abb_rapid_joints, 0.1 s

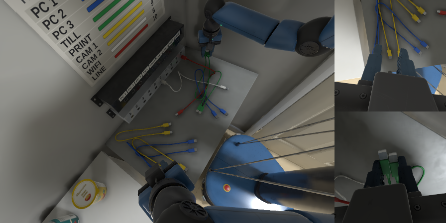R joints 7 16 77 -3 -90 46, 541 -282 885, 5 -5 -100, -79 -61 -1, 27. L joints 28 -15 139 21 -101 -38, 384 287 1056, 46 -15 -87, -31 -95 0, 28. Torso joints 804. Base. Camera 308 269 1464, 34 -29 -90, -81 -57 -13
T_ROB_R: MoveAbsJ [6.9,15.7,77.3,-2.6,-89.6,45.6], vmax, fine, tool0;
T_ROB_R: g_MoveTo 26.7;
T_ROB_L: MoveAbsJ [27.7,-15.2,138.6,20.7,-101.4,-37.7], vmax, fine, tool0;
T_ROB_L: g_MoveTo 28.2;
Set_torso [803.5];
Set_base [0.0,0.0,0.0];

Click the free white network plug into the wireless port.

T_ROB_R: MoveAbsJ [7.2,12.2,88.7,-4.2,-95.6,40.8], vmax, fine, tool0;
T_ROB_R: g_MoveTo 0.0;
T_ROB_L: MoveAbsJ [27.8,-15.2,138.6,20.8,-101.4,-37.7], vmax, fine, tool0;
Set_base [-0.2,0.0,0.0];
